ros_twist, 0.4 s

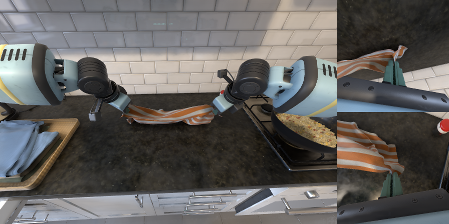R 522 -199 1075, 41 6 -91, 50 -85 17, 3. L 527 177 1077, 42 -8 -91, 48 86 15, 2. Base. Head 0 42. Camera 144 0 1410, 74 0 -67, 0 -100 0

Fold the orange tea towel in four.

right_twist: {linear: {x: -0.085, y: -0.004, z: -0.068}, angular: {x: 0.04, y: 0.13, z: -0.05}}
right_gripper: {position: 0.000}
left_twist: {linear: {x: -0.084, y: -0.004, z: -0.068}, angular: {x: -0.02, y: 0.13, z: 0.04}}
left_gripper: {position: 0.000}
cmd_vel: {linear: {x: 0.000, y: 0.000}, angular: {z: 0.000}}
head: {pan: 0.00, tilt: 0.00}
